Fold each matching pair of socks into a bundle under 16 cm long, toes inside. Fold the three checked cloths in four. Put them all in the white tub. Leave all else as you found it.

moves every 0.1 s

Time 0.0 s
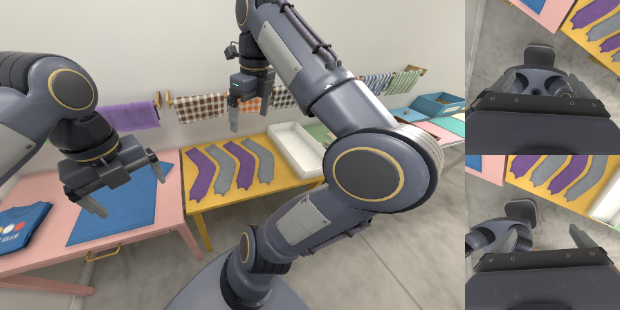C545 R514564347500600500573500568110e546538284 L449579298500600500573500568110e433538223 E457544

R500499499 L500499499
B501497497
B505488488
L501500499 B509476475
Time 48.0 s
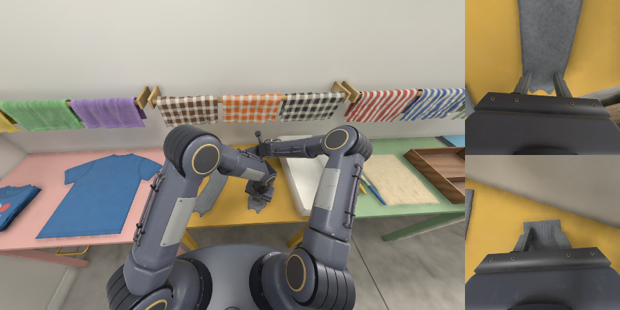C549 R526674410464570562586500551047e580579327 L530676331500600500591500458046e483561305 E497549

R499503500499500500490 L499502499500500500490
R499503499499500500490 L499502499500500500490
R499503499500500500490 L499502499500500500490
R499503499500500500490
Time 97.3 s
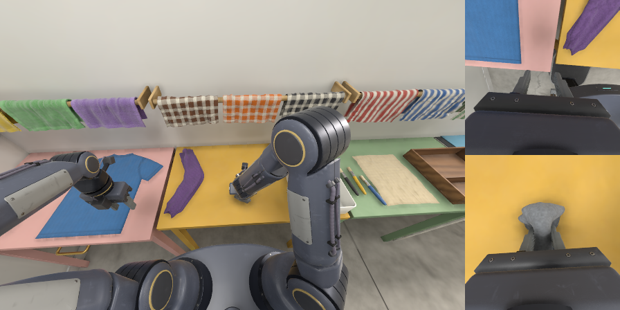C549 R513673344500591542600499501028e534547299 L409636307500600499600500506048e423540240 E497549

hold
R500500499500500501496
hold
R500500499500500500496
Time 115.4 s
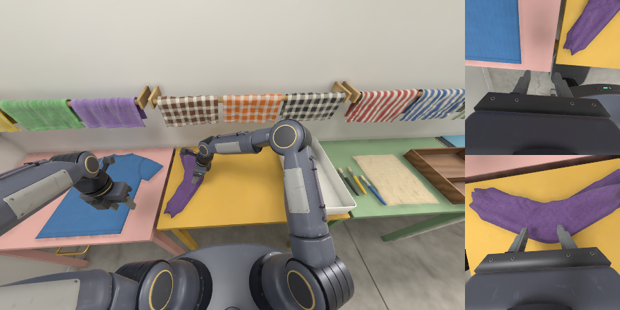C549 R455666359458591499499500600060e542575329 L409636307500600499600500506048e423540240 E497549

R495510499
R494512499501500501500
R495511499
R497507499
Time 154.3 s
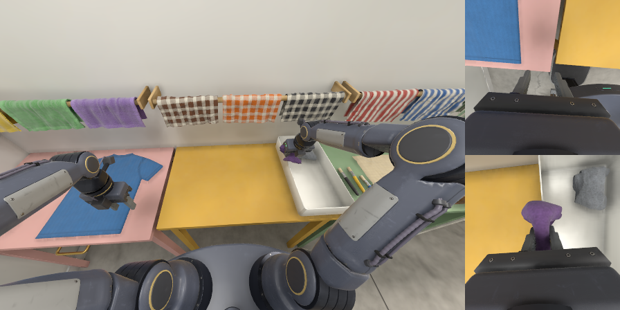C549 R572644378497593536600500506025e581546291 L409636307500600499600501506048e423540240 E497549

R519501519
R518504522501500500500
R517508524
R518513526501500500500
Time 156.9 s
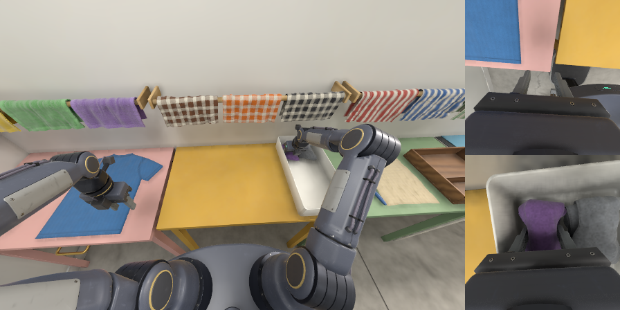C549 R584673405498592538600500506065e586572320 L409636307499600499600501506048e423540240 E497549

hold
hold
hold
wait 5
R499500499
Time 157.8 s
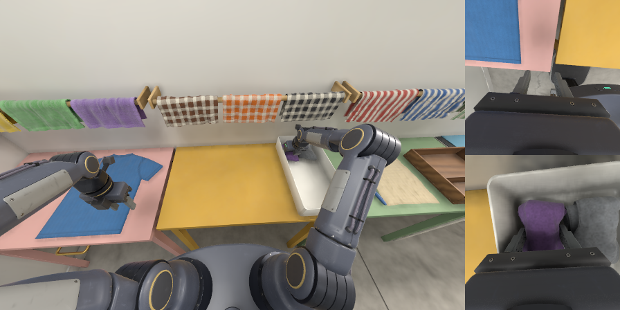C549 R584673405498592538600500506069e586572319 L409636307499600499600501506048e423540240 E497549

hold
hold
hold
R500495498
R500489497501500500500
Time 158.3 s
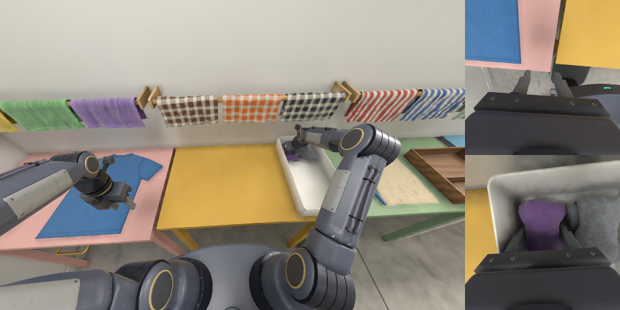C549 R584673405498592538600500506069e586572319 L409636307499600499600501506048e423540240 E497549

R500481495
R501476492
R501473489
R502471487
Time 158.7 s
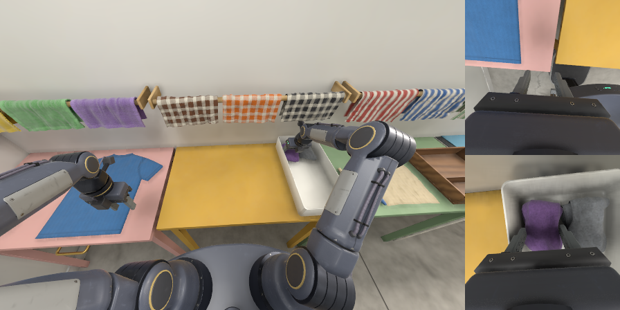C549 R584664402498592539600500506069e586566314 L409636307499600499600501506048e423540240 E497549

R501472484
R501473481
R501475478
R502477476499500500500
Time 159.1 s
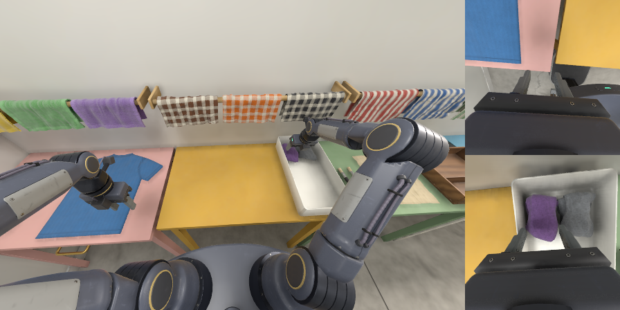C549 R585652395498592539600500506069e586558305 L409636307499600499600501506048e423540240 E497549

R502480475
R501483477
R501488483
R500493489
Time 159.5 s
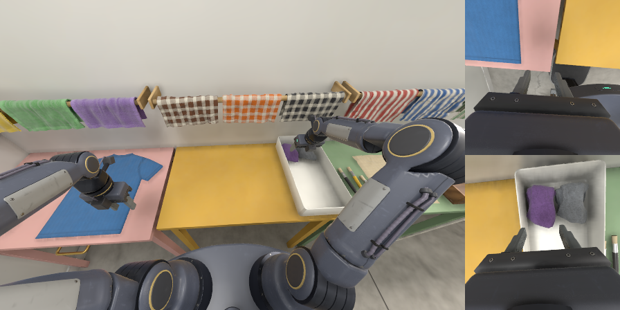C549 R586645386498592538600500506069e586551296 L409636307500600499600501506048e423540240 E497549

R500497494
hold
hold
hold
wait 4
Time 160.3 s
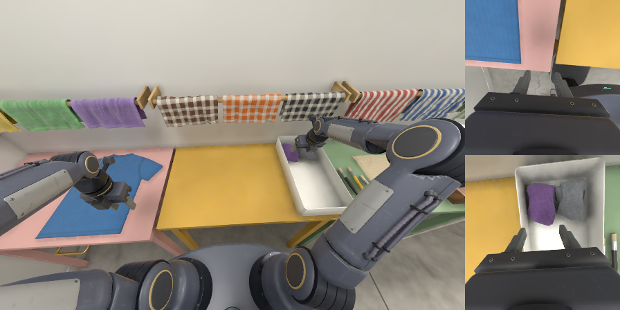C549 R586645385498592538600500506069e586551295 L409636307499600499600501506048e423540240 E497549

R497495495499498499500 L501495501500502500500
R493489490499496498497 L503490505501504501500
R486481484499494497500 L505483510501507502500
R480475478498492496500 L506477513501510503503
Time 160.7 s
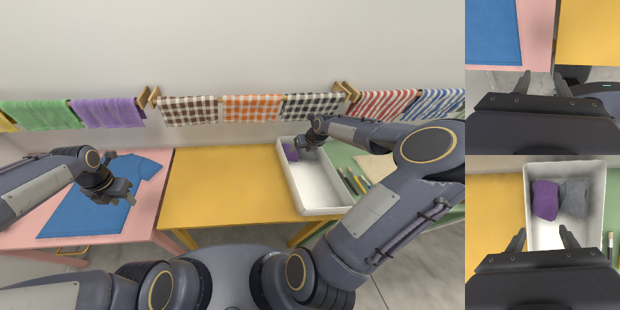C549 R581639380498593537599497513069e585548291 L410631310498600500600502498048e423540239 E497549

R476469475497490495500 L508472517502512504500
R474467474497489495496 L508469518502513504500
R473466475497488494500 L509468520502515504500
R472468477497488494500 L509470521502515504500
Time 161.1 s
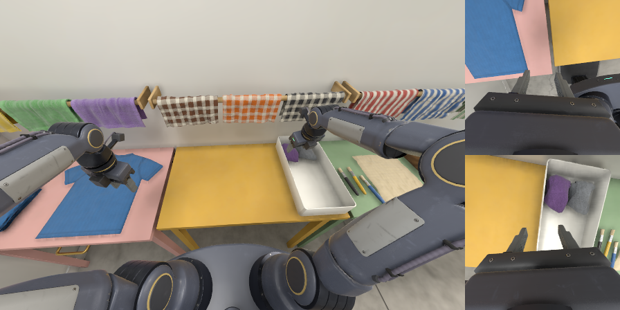C549 R571626370501594533595489529064e582542280 L414618319492600504597509478051e422540240 E497549

R471468480497488494500 L509470521502514504500
R472469482497488494497 L508471520501513504500
R472470484497488494500 L508473520501514504500
R471470486497488494500 L509473521502515504503
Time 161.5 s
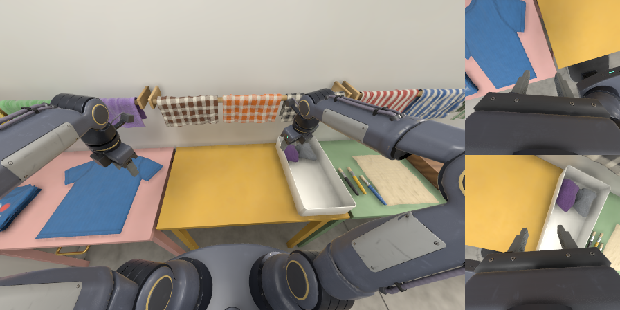C549 R559613363504596529587483545061e580540273 L417606328487599508590515459054e422540245 E497549

R471471488497488494500 L509474521502514504500
R471473489497489494497 L508475521502514504500
R471474491497489494500 L508476521502514504500
R471474492497488494500 L508477521502514504500
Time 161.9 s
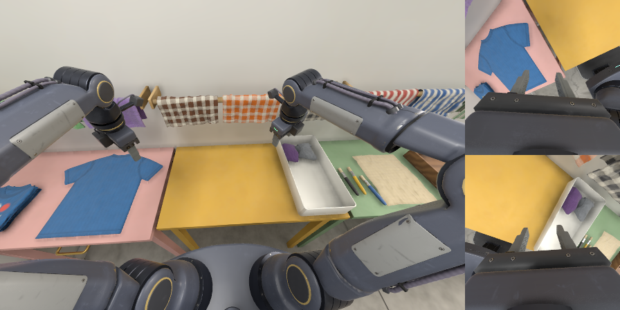C549 R546602359508596526577477560058e578540274 L420596337484598513579521442054e422539250 E497549

R470475493497488495500 L508477522502514504500
R470476495498488495500 L508479522502514504500
R469477498500488495500 L508480521503514503500
R467477501502487496500 L508480522505514503500
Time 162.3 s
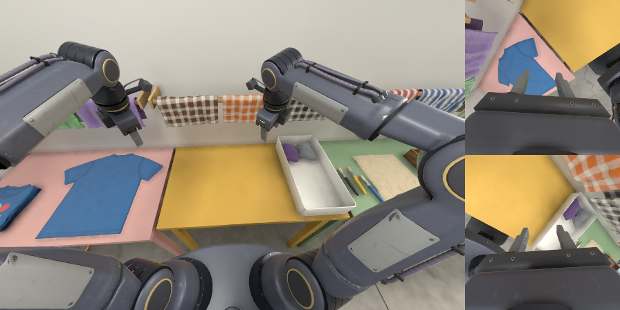C549 R533592357510596526563473573058e574540278 L424587347482596520564527428054e424539257 E497549

R464476505504486496500e490502518 L508480523506513503500
R461476509505485496500 L509480524506513502500
R459476513505485497500 L510479524505513502500
R457476515505485497500 L509480524505513502500
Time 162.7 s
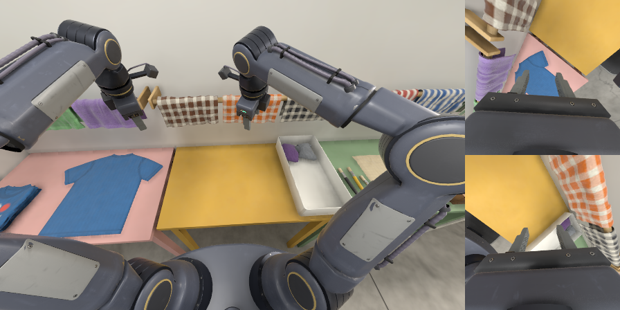C549 R517582362509593534544465583058e568541287 L428579357484594531548535419054e425539262 E497549

R458476518506486497500 L509481524506513502500
R458478520506486497500 L508482523506513502500
R460479522505486497500 L509482523506513503500
R462481523505486497500 L508484524506513503500
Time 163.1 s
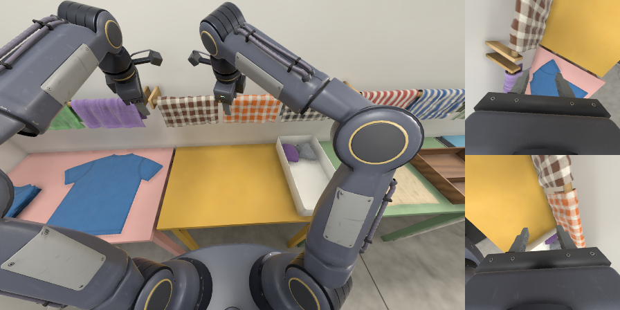C549 R499573371505590542525458587058e555544297 L431572368488590541531543415054e427539268 E497549

R465483525506485497500 L508486525506513502500
R469485525506485497500 L507488524505513502500
R474488524506485497500 L507489523505513502500
R479492524505486497500 L506493523506513502500
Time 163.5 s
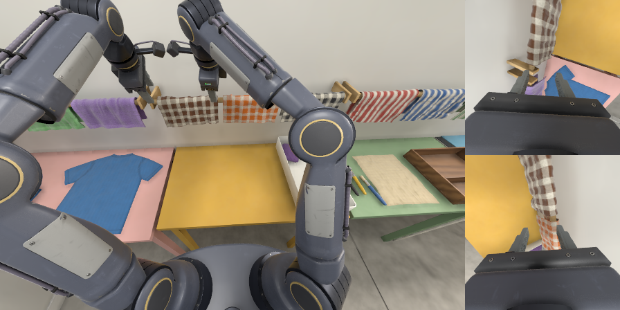C549 R486567382499587550503450587058e541549305 L434567378494587549513550414054e429540274 E497549

R486500523504490497500 L504501523505509502500
R490508521503493498500 L503509522503506501500
R494520520 L502520520
R498528517 L501527517501501500500
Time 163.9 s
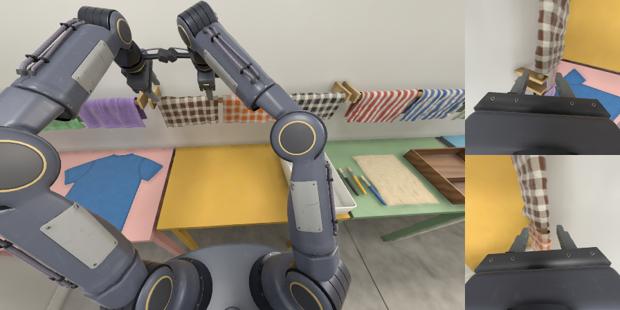C549 R482573391497585552494448585058e535554310 L434573388497585553505553415054e429542280 E497549

R499525511 L502524512
R500516506 L501515506
R501506501 L501506501
R501501499
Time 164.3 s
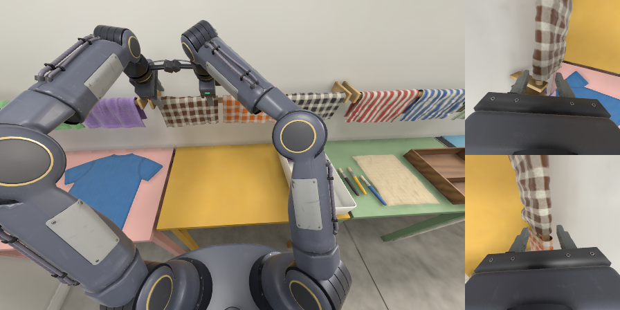C549 R482579393497585552495448585058e537556311 L434579390497585553505553415054e429543282 E497549

hold
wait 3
R502500499
hold
R502499499
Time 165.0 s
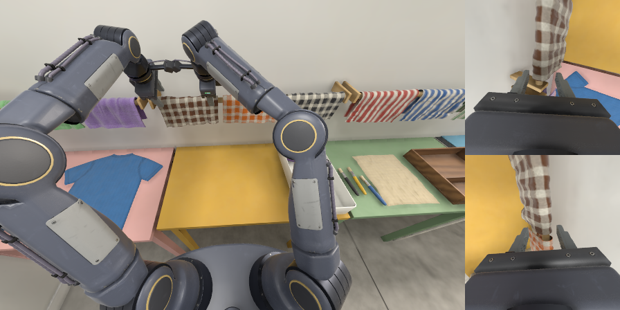C549 R482579394497585552495448585058e537555312 L434579390497585553505553415054e429543282 E497549

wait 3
L500500499
hold
R501500499e506494502 L501500499e501494501
Re508489502 Le500489500
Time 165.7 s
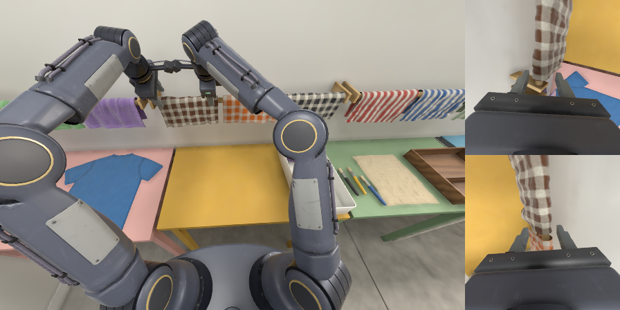C549 R482579394497585552495448585058e537555312 L434579391497585553505553415054e429542282 E497549

Re509485502 Le499485500
Re508484501 Le499484500
R501500498e508482501 Le499483500
R501500498e508481501 Le499482500
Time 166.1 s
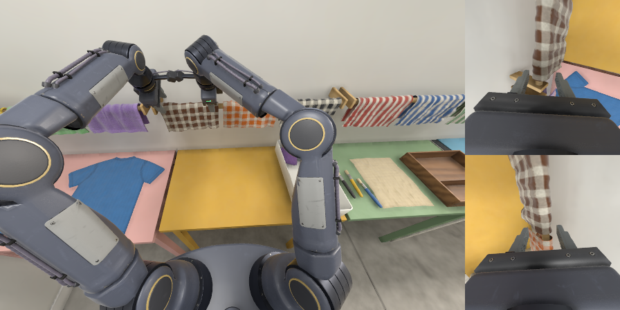C549 R482586394497585552495448585058e541554312 L434586391497585553505553415054e428542281 E497549

Re507481502 Le499481501
Re507480503 Le499480501
Re506480503 Le498480502
Re505480503 Le499480503
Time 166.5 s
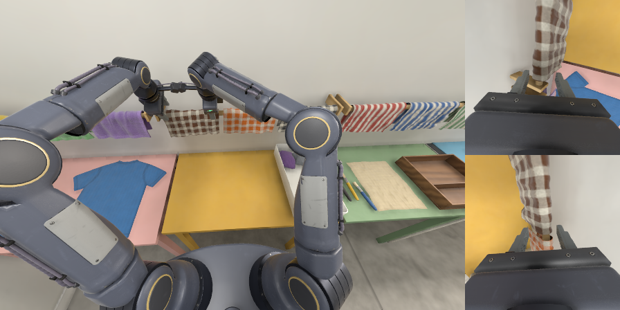C549 R482596393497585552495448585058e544555313 L434596391497585553505553415054e427543281 E497549

Re504481502 Le499481503
Re503483502 Le500483503
R501499499e503486503 Le500485504
Re502488503 Le500488504
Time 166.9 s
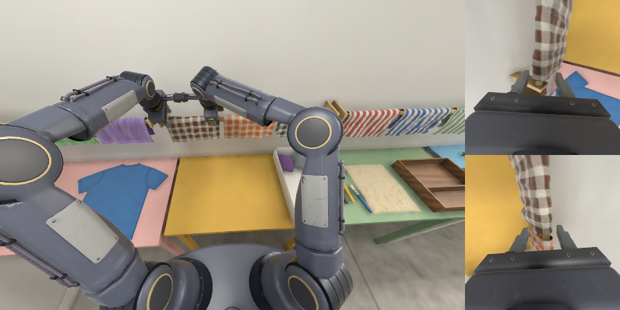C549 R482604393497585552495448585058e545556314 L434604391497585553505553415054e427543282 E497549

Re501491502 L501498499e500491503
R501498498 Le500494503
R501498498
hold
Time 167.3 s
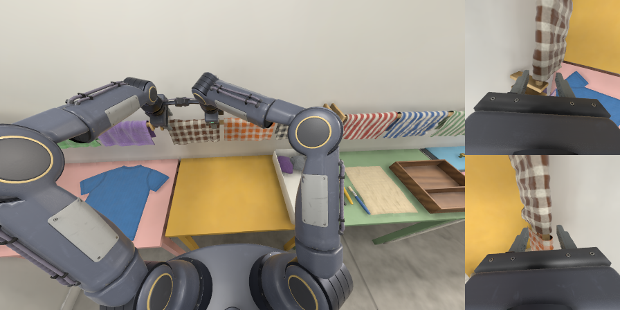C549 R482607393497585552495448585058e545556314 L434607391497585553505553416054e427544282 E497549

hold
R500499500500499501497
R500499500499499501500
R501499501497500501500 L501499499501500500500
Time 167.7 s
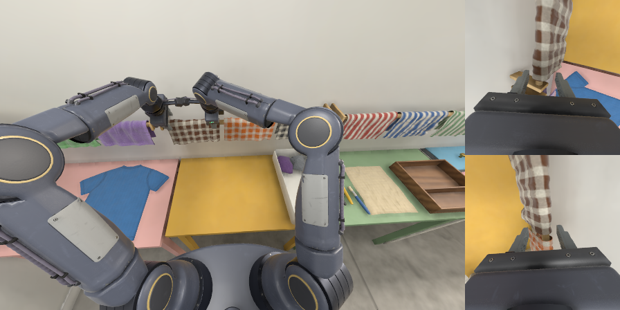C549 R482607394496586552494448585058e546556314 L434607391497585553505553415054e427544282 E497549

R501500503496500502500 L501500499502500500500
R502500504495500502500 L501500500503500500500
R502500503495499503500 L501500500
R502500503495499503500 L501501500502500501500
